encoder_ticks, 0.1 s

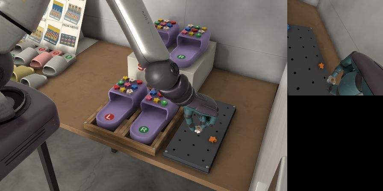R joints 21 49 -36 116 -44 -28 59, 381 -370 97, 2 -3 -100, 67 -74 4, 9, tips 15 29 125, 16 62 126, 7 44 68, -10 41 61, -22 40 55. Torso joints 748. Base. Camera -233 -516 656, 71 37 -59, 46 -89 0
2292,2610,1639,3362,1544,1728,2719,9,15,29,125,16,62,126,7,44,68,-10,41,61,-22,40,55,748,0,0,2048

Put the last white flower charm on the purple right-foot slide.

2180,2555,1636,3387,1582,1813,2744,0,16,36,124,16,56,124,7,44,68,-10,41,61,-22,40,55,748,0,0,2048
